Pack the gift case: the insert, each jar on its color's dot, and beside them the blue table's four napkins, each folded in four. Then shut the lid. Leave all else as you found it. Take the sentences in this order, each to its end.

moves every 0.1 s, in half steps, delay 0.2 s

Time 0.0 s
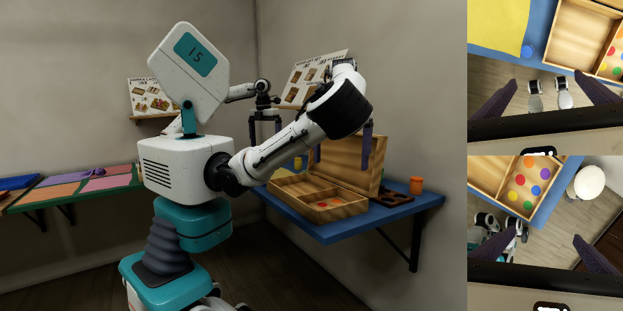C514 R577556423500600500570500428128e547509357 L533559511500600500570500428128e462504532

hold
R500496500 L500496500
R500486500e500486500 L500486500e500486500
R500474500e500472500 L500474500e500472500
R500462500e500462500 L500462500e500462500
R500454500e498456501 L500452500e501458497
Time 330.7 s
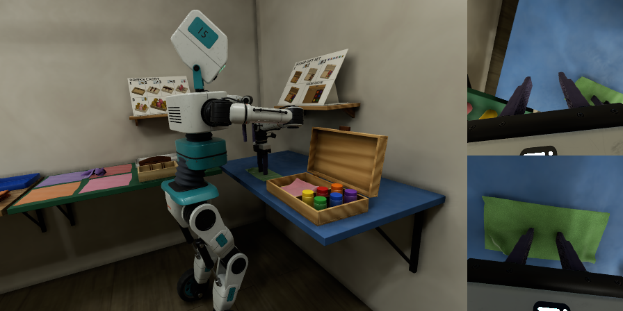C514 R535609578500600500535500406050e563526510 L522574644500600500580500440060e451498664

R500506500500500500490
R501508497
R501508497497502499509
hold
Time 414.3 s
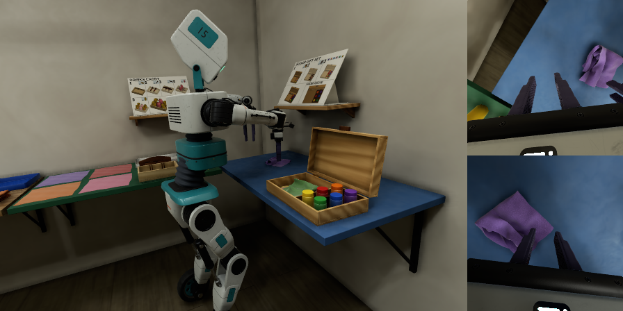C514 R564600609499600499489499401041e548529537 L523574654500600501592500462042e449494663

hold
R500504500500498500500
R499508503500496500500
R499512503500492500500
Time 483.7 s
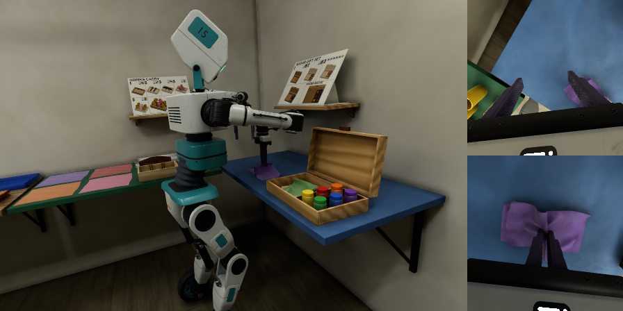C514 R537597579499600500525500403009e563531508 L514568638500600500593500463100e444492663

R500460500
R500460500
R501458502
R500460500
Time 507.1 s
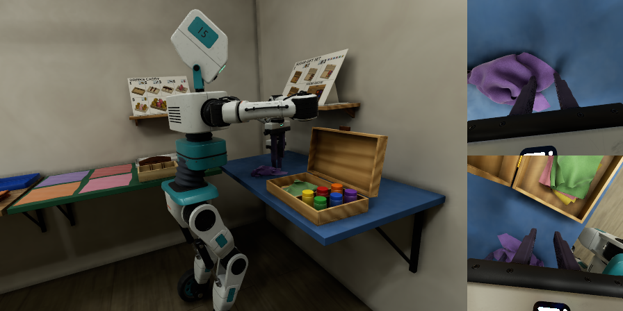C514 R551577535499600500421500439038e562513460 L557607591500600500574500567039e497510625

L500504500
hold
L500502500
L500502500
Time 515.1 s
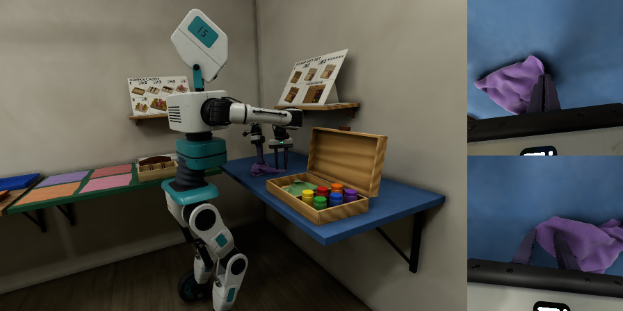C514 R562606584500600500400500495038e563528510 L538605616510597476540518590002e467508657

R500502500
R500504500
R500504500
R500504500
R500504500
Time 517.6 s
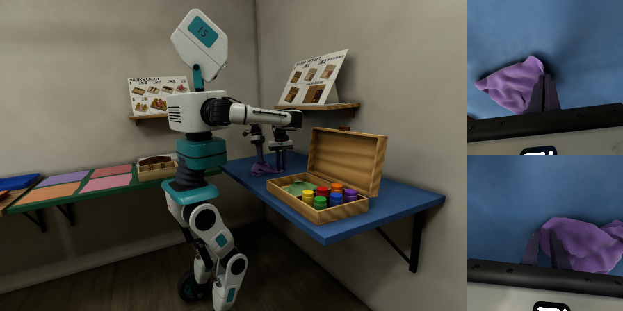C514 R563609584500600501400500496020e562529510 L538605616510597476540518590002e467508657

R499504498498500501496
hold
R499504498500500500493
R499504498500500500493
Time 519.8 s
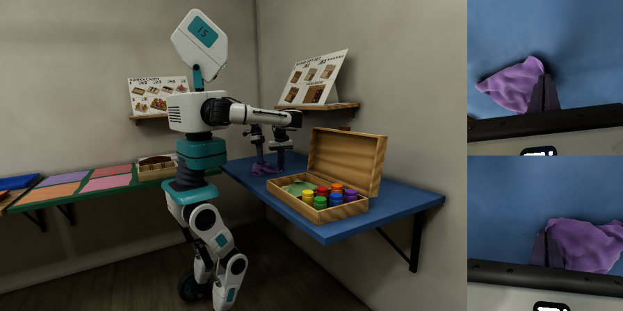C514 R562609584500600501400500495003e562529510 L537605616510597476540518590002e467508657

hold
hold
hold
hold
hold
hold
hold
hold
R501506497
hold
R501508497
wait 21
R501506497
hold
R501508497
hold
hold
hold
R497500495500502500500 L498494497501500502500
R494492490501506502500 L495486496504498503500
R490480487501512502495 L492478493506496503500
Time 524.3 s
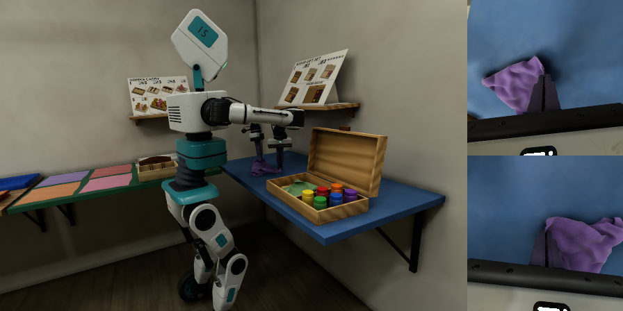C514 R560604581499600502400499505002e564527506 L535599614508598481538515591002e468504657

R475452475502518503500 L477456479505498504500e493464495
R471452473502514503500 L478456480504498503500
R471452473502512503500 L477456479504500503500
R468454472502512503500 L477456479504500503500
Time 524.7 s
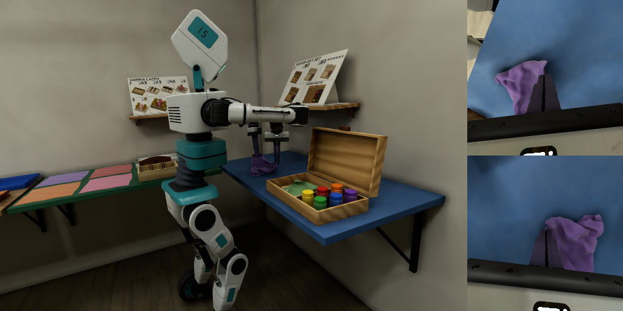C514 R555594575498600504402497519002e566523499 L530589610506599485536511593002e467495655

R466454473501510502500 L477456479504498503500
R466454473501510502500 L478456480505498504500
R468454472502512503500 L478456480
R469452474502512503500 L477456479504500503500
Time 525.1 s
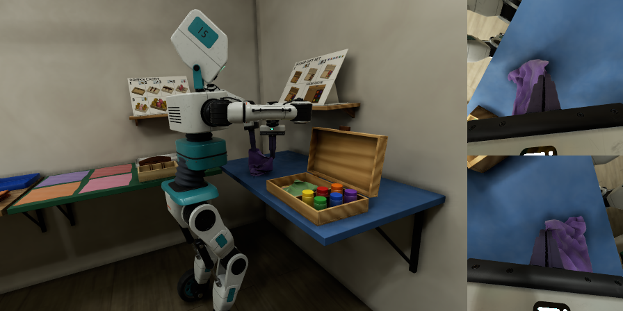C514 R548583569497600506404496527002e567519493 L525580605505599489535509593002e464488654

R469454474502510503500 L475458480504500503500
R467454475501508502500 L476458477
R466454473500506500500 L476458477e486470492
R466452473498504501500 L474458478
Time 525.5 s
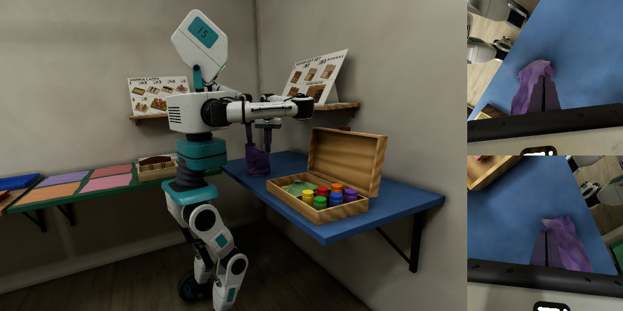C514 R541573563496600509406493535002e567515487 L520570600504600491535507593002e462482652

R466452473498504501500 L474458478
R469454474498504501500 L475458480501500502500
R467454475 L476458477
R466454473498502501500 L476458477
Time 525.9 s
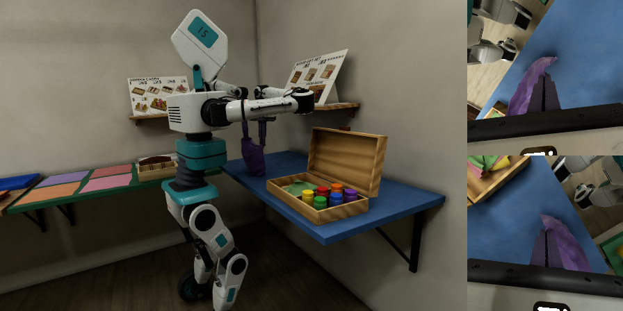C514 R533562557497600509408494538002e567510485 L514560596504600491535507593002e459476651

R467454475498504501500 L474458478
R471460477 L479464482
R476466481 L482470485
R483476486 L487478489
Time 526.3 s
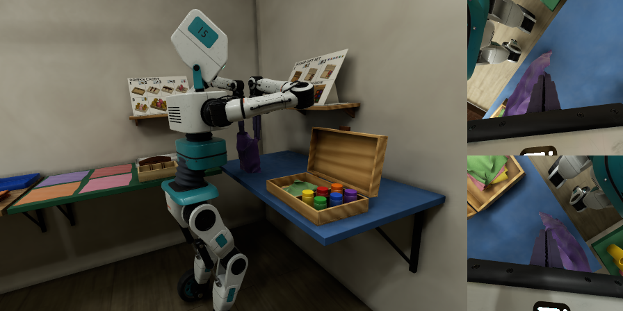C514 R526552552497600508409494540002e566504484 L509551591503600492535506593002e455471649

R490484490498502501500 L491484492
R494490494
L499498498
hold
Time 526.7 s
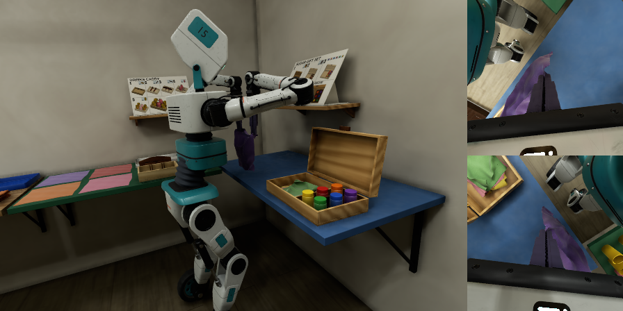C514 R523547549496600508409494541002e566500483 L506547588503600492535507593002e454469648

hold
hold
hold
hold
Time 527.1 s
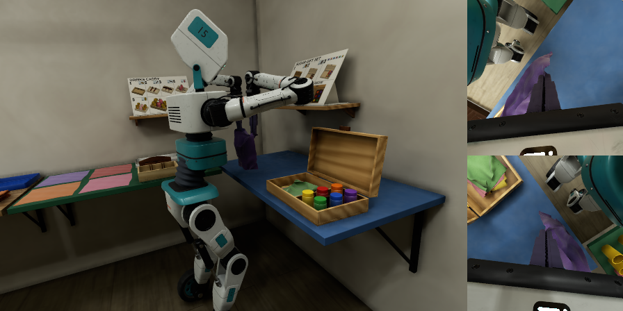C514 R523547549496600507409494541002e566500484 L506547588503600492535507593002e454469648

hold
hold
hold
hold
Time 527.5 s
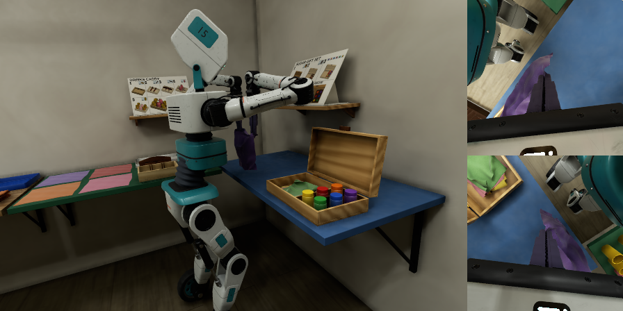C514 R523547549496600507409493541002e566500484 L506547588503600492535507593002e454469648

hold
hold
hold
hold
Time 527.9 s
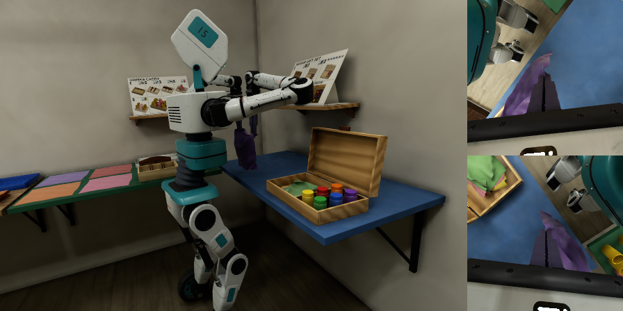C514 R523547549496600507409493541002e566500484 L506547588503600492535507593002e454469648

hold
hold
R504506503 L504506503
R508514502 L507514505
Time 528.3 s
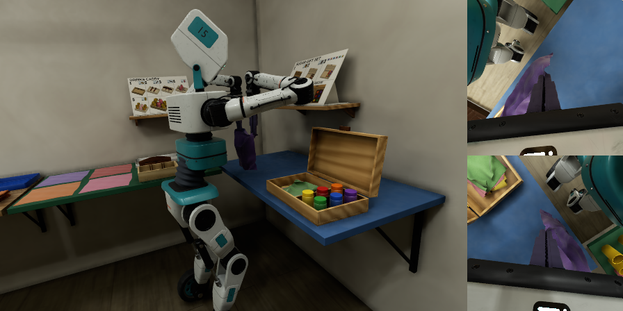C514 R523547549496600507409493541002e566500484 L506547588503600492535507593002e454469648

R514522504 L513522507502500499500
R517526506 L518526508
R523534508e501514493 L522534511e518508495
R528540509 L525540511
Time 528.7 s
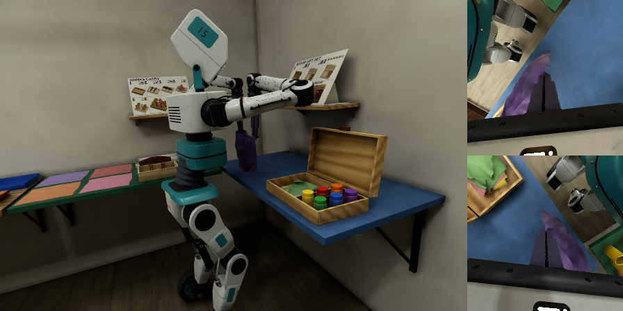C514 R525550550496600507409493541002e566502483 L509550590503600492535506593002e455470648

R529540511 L527542512
R529540511499500498500 L528540514
R529540511 L527540512
R528542514 L529542511503498501500
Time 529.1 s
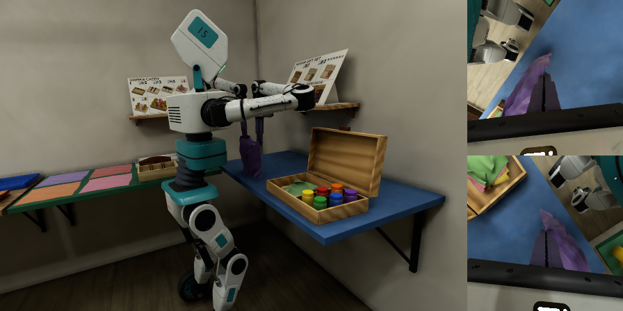C514 R531559552496600507409493541002e566506481 L514559592503600492535506593002e459473648

R530542513 L529542511
R531540510 L530540513
R529540511 L528540514
R527540512 L528540514
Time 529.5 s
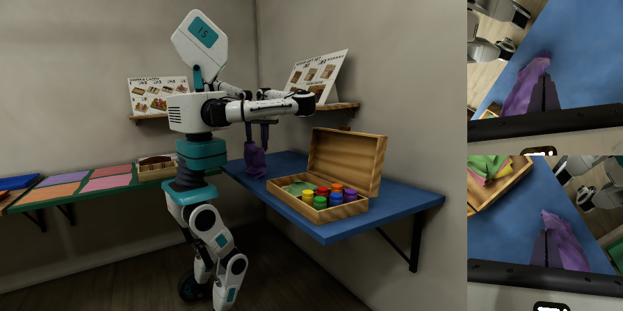C514 R538568554496600506409494541002e567511481 L520568595502600494534505594002e465478648

R529542511 L530542513
R529542511 L529542511
R529540511 L529540511
R530538513 L530538513e521520493
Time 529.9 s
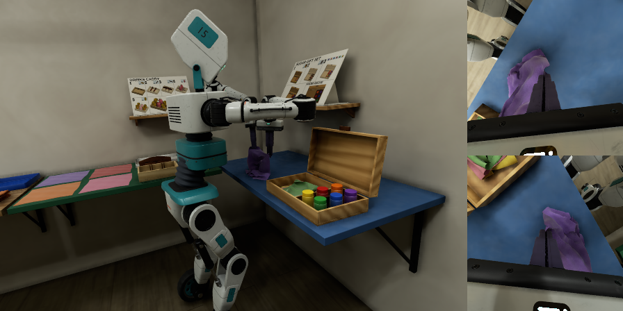C514 R544577557496600506409494541002e567516481 L527577598502600494535505594002e471483647

R531538515 L531538515e522520490
R532538512499500498500 L533538514
R533538514 L533538514502502499500
R533536514 L533536514
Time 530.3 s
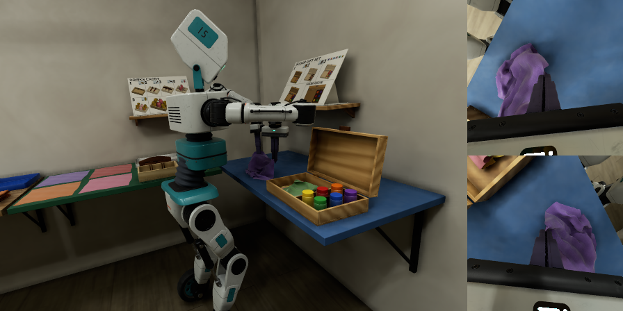C514 R551586560496600506409494541002e567520481 L534586600502600494535505594002e475488646

R535536513499498498500 L533536514
R536534514 L534536515502500499500
R534534515 L536536514
R534534515 L536534514502502499500
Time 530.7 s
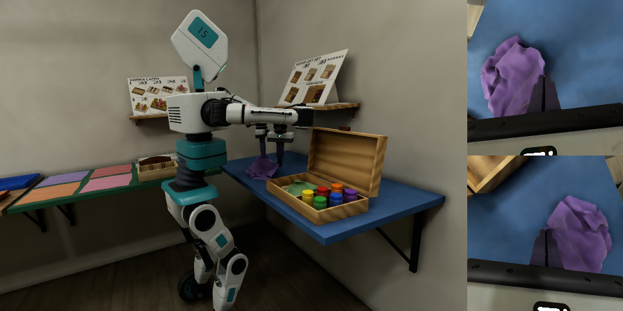C514 R558594563497600505408495540002e566524484 L541594604502600494535505593002e480495644

R536534514499498498500 L534534515
R535534513 L534534515502502499500
R532530512 L530530513
R526524510500498500500 L526524510502502499500
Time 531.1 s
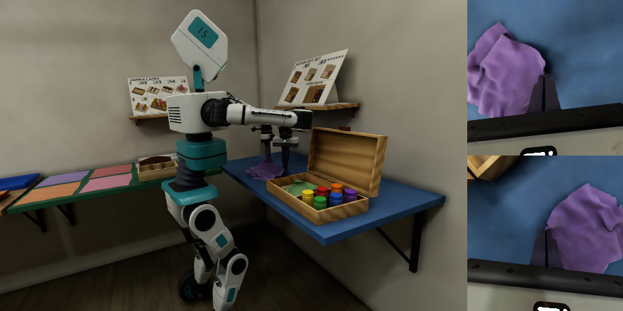C514 R566602566497600504408496539002e566527488 L548602607502600495537504593002e485502641

R518518508 L520518507
R512512505 L513512507
R506506503501500497500 L506506503
hold
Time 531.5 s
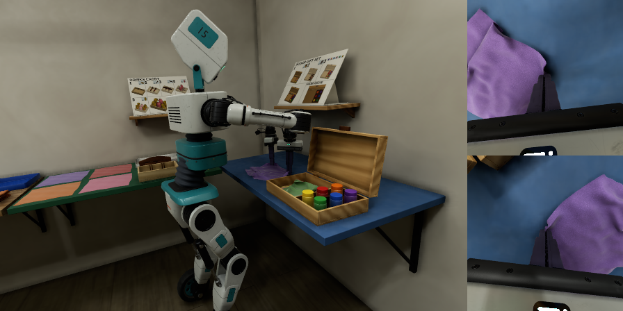C514 R571607568497600504408496538002e566529491 L553607609502600496538503592002e489508638

R500500500 L500500500
hold
L500498500
R495494498 L495492498
R488486495 L488486495
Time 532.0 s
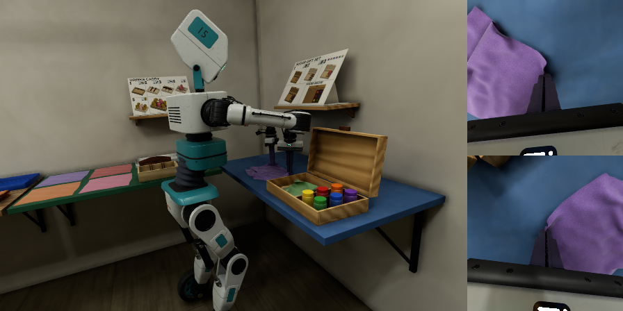C514 R571607568498600504407497538002e566530491 L554607609502600496538503592002e489509637

R482478492 L482478492
R476472490501502502500 L475472489499498503500
R470462487e504478482 L470464487
R464456486499502503500 L464456486498498501500
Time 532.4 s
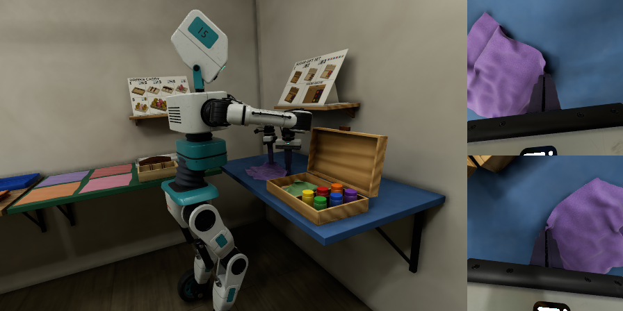C514 R568604567498600504408497538002e566529490 L551603608502600496538503593002e488506639

R462452485 L463452484498498501500
R464452486498502505500 L464452486497498504500
R466452485 L466452485497500506500e480466509
R467452486498500505500 L466450485e481464506
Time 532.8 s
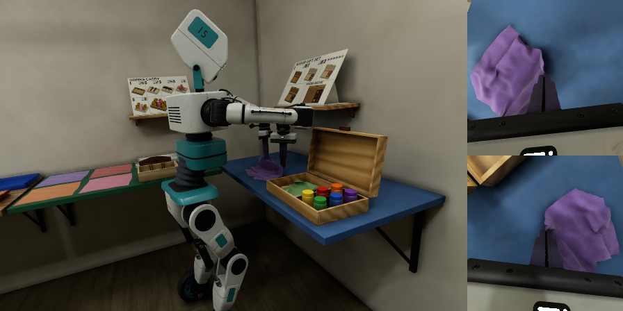C514 R560594564497600505408496539002e566524486 L543594605502600495536504593002e483498642

R465450487498500505500 L465450487498500505500e479466507
R465450487498500505500 L466450485496498505500e479470507
R465450487498502505500 L466450485496498505500
R464450486497502506500 L466450485498500505500
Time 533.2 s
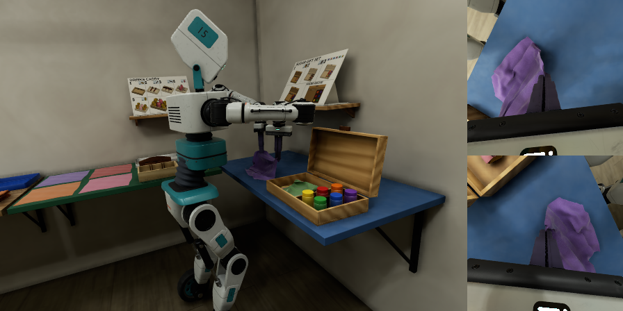C514 R553583561494600504409492540002e567520484 L536583602499600493536507593002e478491644

R464450486497500506500 L464452486498500505500
R464454486498500505500 L464452486497500506500
R462456485498500505500 L462454485495500507500
R460458481496500509500 L458458482496500509500
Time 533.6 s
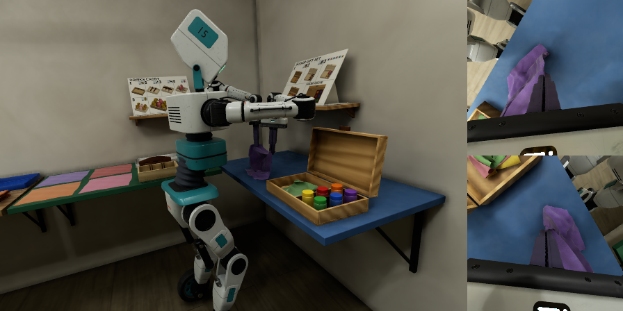C514 R545572558490599503409489540002e567515483 L528572598496600491535510593002e473484646

R457458481496500509500 L455460482498500508500
R455460482496500509500 L455458482498500508500
R453458483496498509500 L454458480496500509500
R453460483496498509500 L454460480494500510500
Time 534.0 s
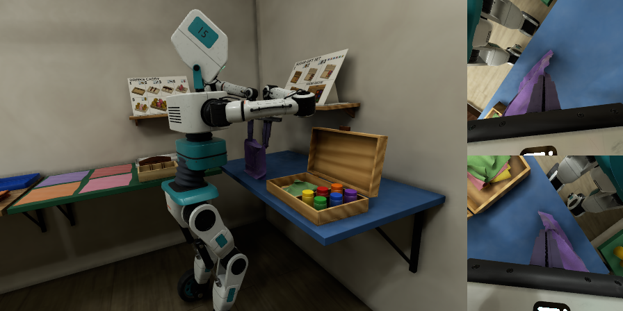C514 R536562554484599501410485541002e567512482 L519562594490599489534514593002e468480647

R455460482496500509500 L455462482497500511500
R454462480496500509500 L455462482497502511500e483480498
R452466481496500509500 L454464480496502509500e481480499
R452470481494500510500 L451470482496500509500
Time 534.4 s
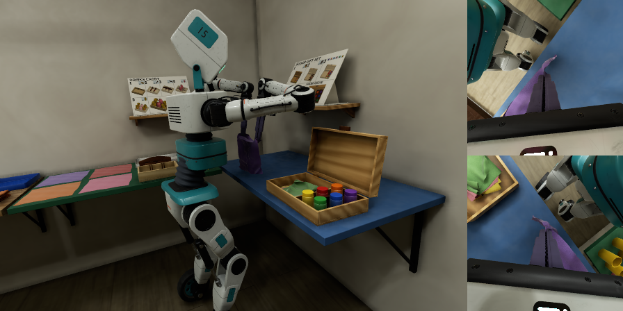C514 R526553550478598499411481541002e567508483 L509554590484598486534519592002e464477648

R447478479495498512500 L447480479495500512500
R444488479495498512500e500494500 L446488478495502512500
R445498476493500513500e500498500 L446498478495502512500
R448506477493500513500e502508499 L446506478493500513500
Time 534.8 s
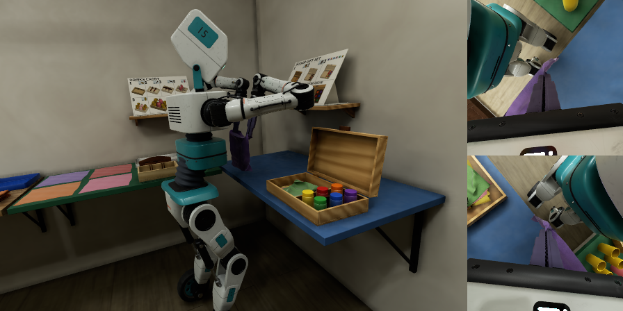C514 R515548545471596495412476540002e566505484 L498548586477596483533524591002e460473648

R456520483495500512500e502514499 L455518482495500512500
R468530488498500508500 L467532486498500508500
R479542491 L481544490
R489552497501500502500 L491552496498500501500
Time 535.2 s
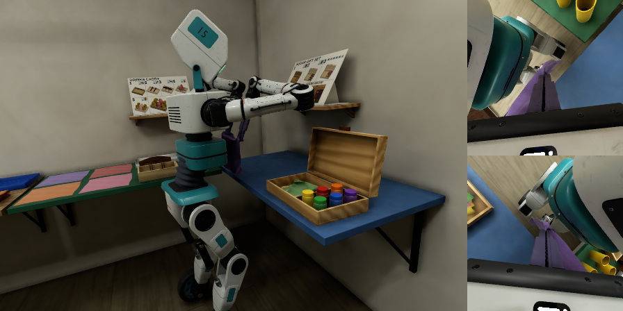C514 R505551541464593491414470542002e567506484 L488550581469593480531529590002e459474649

R497560499 L497558499e515518503
R500560500 L500560500
R499552498 L500552500
R499542498 L500544500
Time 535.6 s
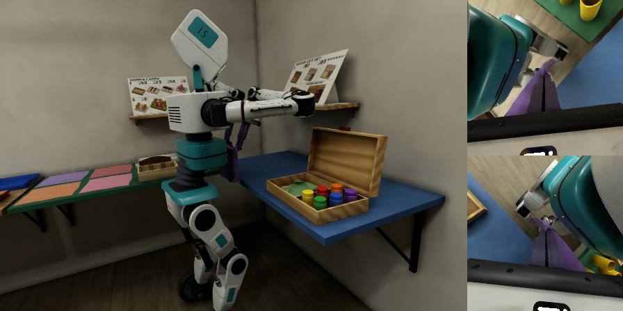C514 R503562540462592491414469541002e567512483 L486562580467592480531531590002e462478650

R500532500500500500500 L500532500
R500522500 L499522498
R500512500 L500512500
hold
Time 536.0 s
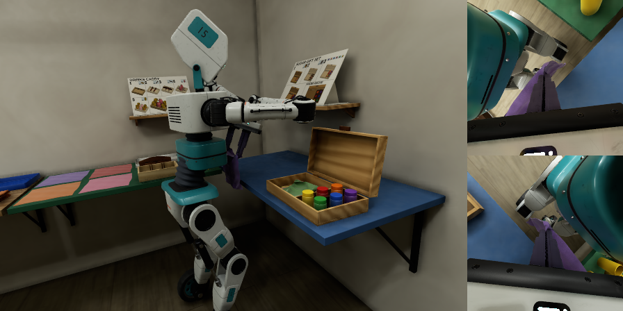C514 R502571540462592491414469541002e567517482 L486571580468592480531531590002e465482651

hold
hold
hold
hold
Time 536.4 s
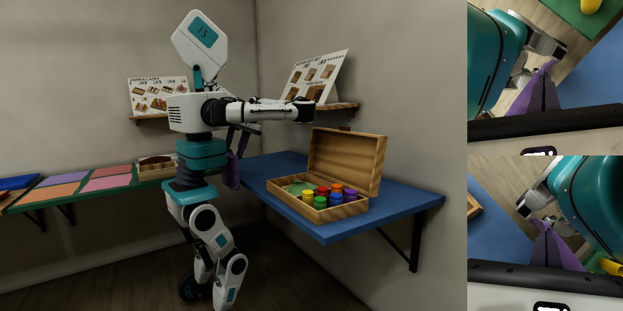C514 R502572540462592491414469541002e567518482 L485572580468593480531531590002e466483651

hold
hold
hold
hold
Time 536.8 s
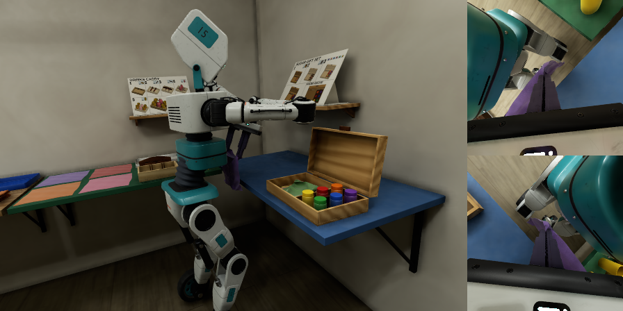C514 R502572540462592491414469541002e567518482 L485572580468593480531531590002e466483651

hold
hold
hold
hold
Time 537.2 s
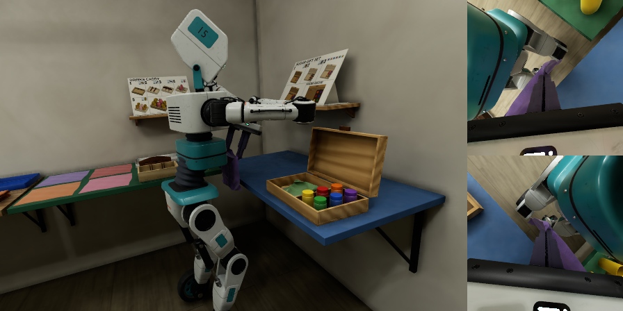C514 R502572540462592491414469541002e567518482 L485572580468593480531531590002e465483651

hold
hold
hold
hold
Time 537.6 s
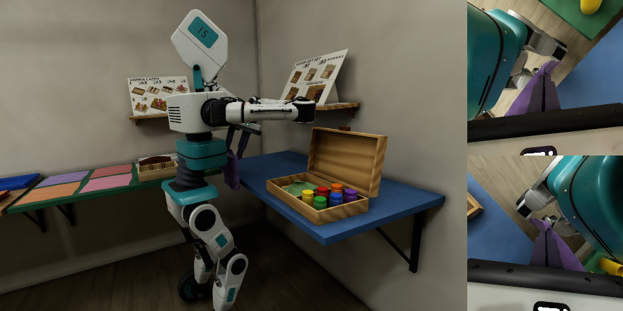C514 R502572540462592491414469541002e567518482 L485572580468593480531531590002e466483651

hold
hold
hold
hold
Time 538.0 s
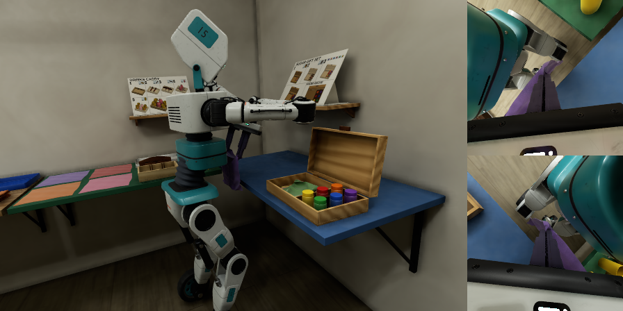C514 R502572540462592491414469541002e567518482 L485572580468593480531531590002e466483651

hold
hold
R505504502 L505502502
R512508505501500497500 L512506505502500499500
R518512508503500496500 L518512508501500497500
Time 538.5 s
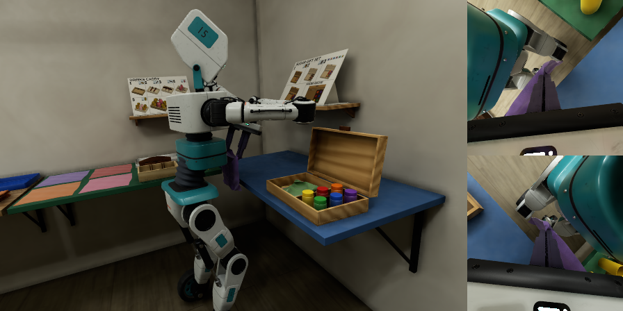C514 R502572540462592491414469541002e567518482 L485572580468593480531531590002e466483651

R524516510503500496500 L522518511502500495500
R530520513502500495500 L527522512502500495500
R535524513503502494500 L536524514503500494500
R536526514503502494500 L538524515503498494500
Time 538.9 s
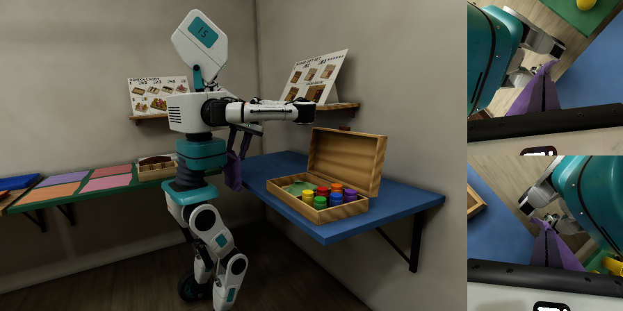C514 R506574541464593492414470541002e567519481 L489574582470593480531529590002e467484651

R537524516503500494500 L538524515502498492500
R537524516502500492500 L537524516502500492500
R538524515502500492500 L537524516503500494500e512506493
R538522515503500494500 L538524515503500494500e512504493
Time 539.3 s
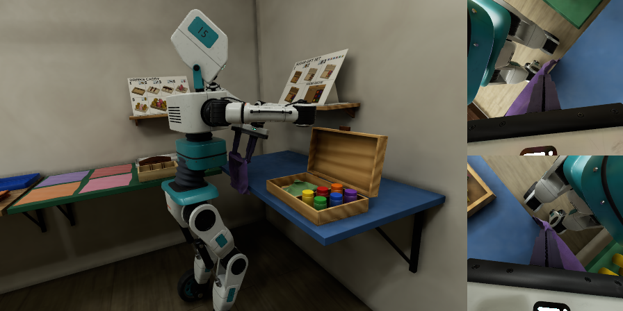C514 R514580544468595494413473541002e566521480 L497580585474595482532526591002e469487650

R538522515503502494500 L538522515502500492500
R539522517502502492500 L538522515504498491500
R539522517504500491500 L539522517505498493500
R541520516504500491500 L539520517503500494500
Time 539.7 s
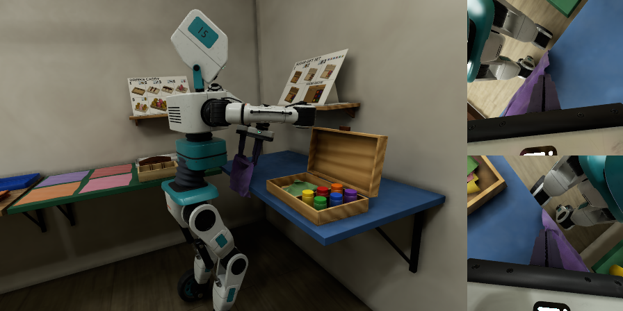C514 R522585548473596496412477541002e566523480 L505585588479596484533523592002e472489649

R540520514502502492500 L539520517502500492500
R538520515502500492500 L539520517504500491500
R539520517502500492500 L539520517505500493500
R539520517503500494500 L541520516503498494500
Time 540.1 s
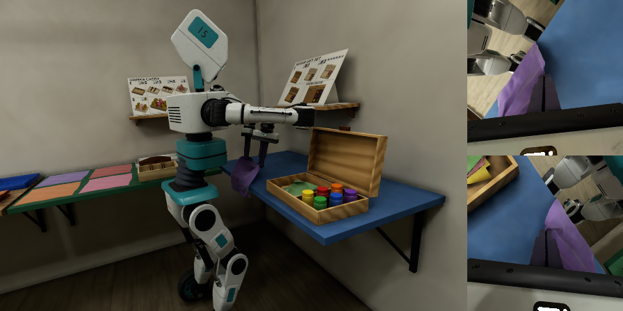C514 R531589551479598498411482541002e566524481 L514589592484598486534518592002e475491648

R539520517505500493500 L541520516502498492500
R539518517504502491500 L539520517504500491500
R539518517502502492500 L539518517504500491500
R541518516502500492500e501494511 L539518517503500494500
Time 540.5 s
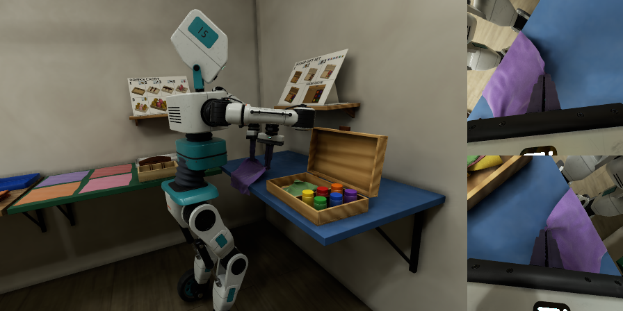C514 R540594555484599500410485540002e566525481 L523594596489599489534514593002e478494646

R541518516e501498506 L539518517503500494500
R542516518503500494500 L542516518503500494500
R539516517503500494500 L541514516503500494500
R541516516502498492500 L541516516503502494500e515510487
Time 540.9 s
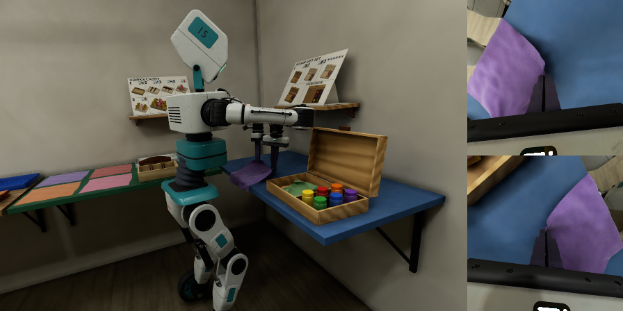C514 R548598559489599502409489540002e566525483 L531598600494599491535510593002e480497645

R541516516502498492500 L542516518503502494500e514510488
R541514516503500494500 L540516519503500494500e514512488
R542514518502500495500 L539516517503500494500
R540516519502500495500 L539514517
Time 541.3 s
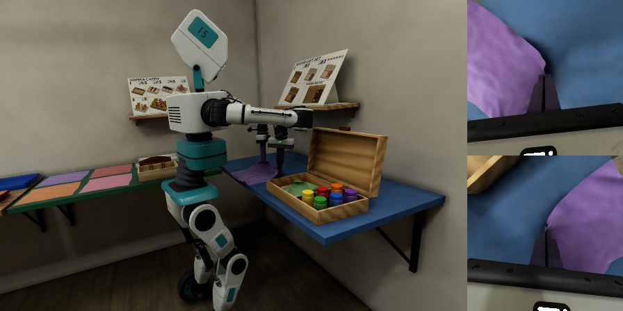C514 R557602562494600503408493539002e566526485 L540601603498600494536507593002e484500642

R538516515500498496500 L539514517503502496500
R535514513 L534514515
R527512512 L527512512502502499500
R521508509 L521508509
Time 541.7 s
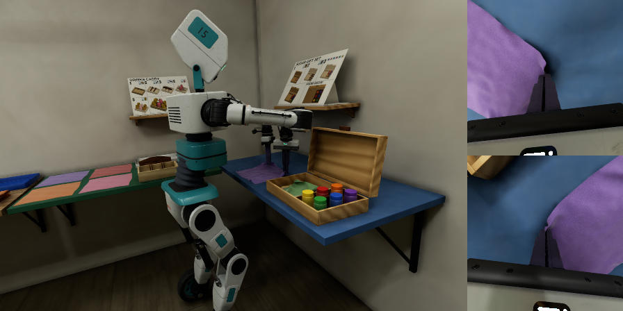C514 R566605566497600504408496539002e566527489 L549605607501600495537504593002e487504639

R515504506500498500500 L515506506
R508502502
L503500501
R500500500501500497500
